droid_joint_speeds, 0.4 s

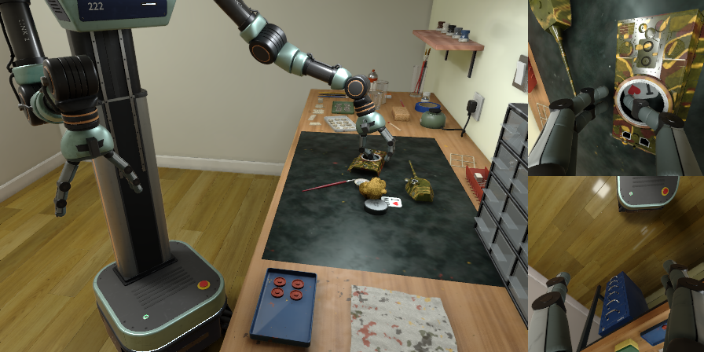R joints 6 0 109 0 -115 -90, 432 -237 145, 0 0 -100, 0 100 0, 126, tips 0 -75 146, 12 74 147, -12 74 147. L joints 20 34 47 40 -48 -4, 551 578 25, 42 10 -90, -83 -36 -42, 20, tips 0 19 145, 12 -18 146, -12 -18 146. Torso joints 800. Camera 1142 -403 510, -69 57 -45, 65 76 -2

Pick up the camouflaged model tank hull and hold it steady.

[0.00, 0.00, 0.00, 0.00, 0.00, 0.00, 0.00, 0.000, 0.000, 0.000, 0.000, 0.000, 0.000, 0.000, 0.000, 0.000, 0.03, -0.01, -0.07, 0.00, 0.03, -0.04, 0.91, 0.000, -0.013, 0.000, 0.000, 0.012, 0.001, 0.000, 0.012, 0.001, 0.000]
